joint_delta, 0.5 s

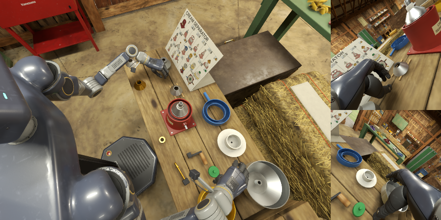R joints 97 41 -60 118 55 -79 -7, 423 -400 216, 25 0 -97, 97 0 25, 96, tips 15 -12 123, 21 106 124, 4 106 125, -13 107 122, -28 104 102. L joints 53 34 -48 76 76 -68 -64, 558 210 78, 24 -29 -93, -57 73 -38, 14, tips 15 -32 124, 24 -61 126, 6 -61 125, -10 -40 66, -21 -39 59. Torso joints 536. Base. Camera 229 -263 864, 23 32 -92, 80 -60 -1

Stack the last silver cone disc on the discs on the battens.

R500500500500499500500500 L600527560420544393386499t501501500i500499500m500499500r500500499l500500499 B500500500
